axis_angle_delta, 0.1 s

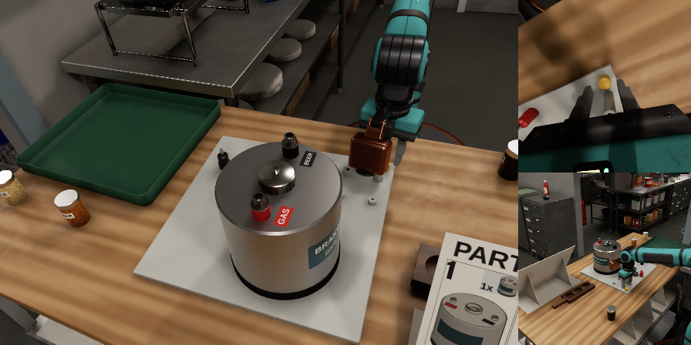R 474 102 52, 1 0 -100, -4 100 0, 44. Base. Camera 1112 295 652, -54 -47 -70, -57 82 -11

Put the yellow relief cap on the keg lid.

position: 0.0 0.0 -1.9
